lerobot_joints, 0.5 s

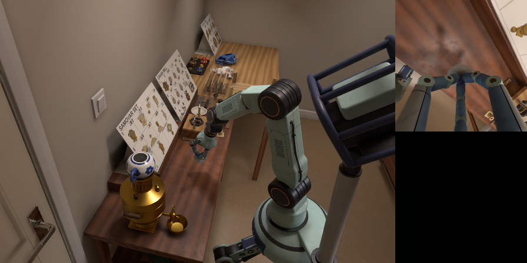R joints 57 4 126 28 33 15, 237 -328 132, 21 -13 -97, -5 -99 13, 8, tips 0 -13 142, 11 6 142, -10 5 142. Torso joints 144. Base. Camera 474 652 1039, -17 -78 -61, -98 17 6
{"j1.pos": 57.2, "j2.pos": 3.7, "j3.pos": 126.4, "j4.pos": 28.2, "j5.pos": 33.4, "j6.pos": 14.5, "grip.pos": 6, "thumb_x.pos": 0.0, "thumb_y.pos": -12.5, "thumb_z.pos": 142.3, "index_x.pos": 11.3, "index_y.pos": 5.9, "index_z.pos": 142.3, "middle_x.pos": -10.3, "middle_y.pos": 5.0, "middle_z.pos": 142.2, "t1.pos": 143.7, "forward.pos": 0.0, "left.pos": 0.0, "turn_left.pos": 0.0}

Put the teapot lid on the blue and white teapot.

{"j1.pos": 48.8, "j2.pos": -3.3, "j3.pos": 114.0, "j4.pos": 18.0, "j5.pos": 49.9, "j6.pos": 27.6, "grip.pos": 8, "thumb_x.pos": 0.0, "thumb_y.pos": 5.2, "thumb_z.pos": 131.3, "index_x.pos": -15.4, "index_y.pos": -8.0, "index_z.pos": 120.6, "middle_x.pos": 15.7, "middle_y.pos": -8.7, "middle_z.pos": 121.3, "t1.pos": 143.7, "forward.pos": -0.2, "left.pos": 0.0, "turn_left.pos": 0.0}
